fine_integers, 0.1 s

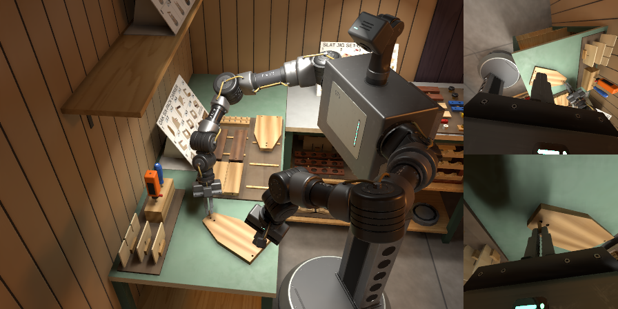R 570 -156 60, 6 37 -93, -99 14 -1, 6. L 500 224 309, 20 -23 -95, 63 -72 31, 0. Base. Camera 745 919 1264, -19 -74 -65, -96 27 -3
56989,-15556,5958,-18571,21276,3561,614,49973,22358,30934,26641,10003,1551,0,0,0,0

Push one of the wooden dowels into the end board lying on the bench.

56965,-14885,5746,-18702,21277,3583,0,49973,22365,30934,26638,10001,1549,5,-1,-2,-6
